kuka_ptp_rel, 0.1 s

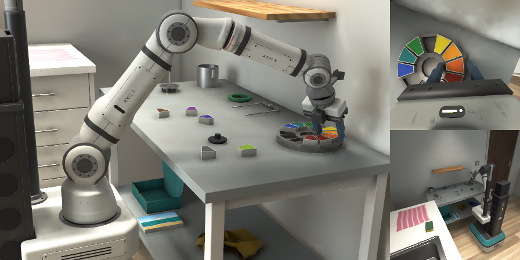R joints 19 30 81 27 50 121, 721 -141 42, 45 22 -87, 44 -90 0, 59. Torso joints 239. Base. Camera -192 -1280 498, 38 87 -31, 92 -40 1

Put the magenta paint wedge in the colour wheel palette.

PTP_REL {A1 -0.40, A2 -1.04, A3 0.16, A4 -0.46, A5 0.62, A6 0.94}
